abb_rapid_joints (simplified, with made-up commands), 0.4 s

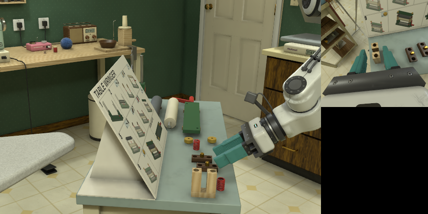R joints -126 101 136 84 -34 23 121, 403 579 109, 74 38 -56, 46 -89 1, 44. Torso joints 450. Base. Camera 76 1376 517, 50 -80 -32, -84 -53 2
MoveAbsJ [-126.0,101.0,135.7,84.4,-34.4,22.9,120.5], v10, fine, tool0;
g_MoveTo 43.5;
Set_torso [450.3];
Set_base [0.0,0.0,0.0];

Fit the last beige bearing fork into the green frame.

MoveAbsJ [-125.7,100.0,135.6,83.8,-34.1,22.3,120.7], v10, fine, tool0;
